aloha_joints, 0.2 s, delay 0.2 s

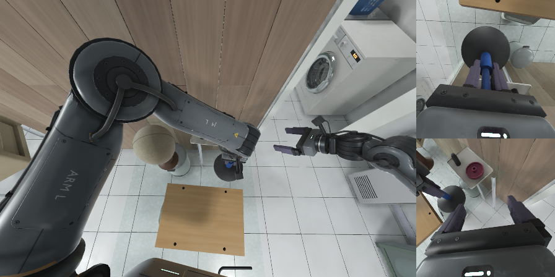R joints 81 71 -88 108 -43 14 -112, 529 -246 189, 34 62 -71, 88 -47 0, 94. L joints 115 -10 -131 97 -42 20 -161, 418 -53 99, 0 0 -100, -5 100 0, 27. Torso joints 743. Base. Head 12 64. Camera 220 12 714, 43 9 -90, 20 -98 0
[2.012, -0.172, -2.291, 1.689, -0.736, 0.345, -2.813, 0.28, 1.418, 1.240, -1.542, 1.889, -0.757, 0.237, -1.947, 1.00, 0.743, 0.000, 0.000, 0.000, 0.202, 1.122]

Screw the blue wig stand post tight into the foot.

[2.013, -0.173, -2.292, 1.689, -0.735, 0.347, -2.821, 0.40, 1.418, 1.240, -1.542, 1.889, -0.757, 0.237, -1.947, 1.00, 0.743, 0.000, 0.000, 0.000, 0.202, 1.121]
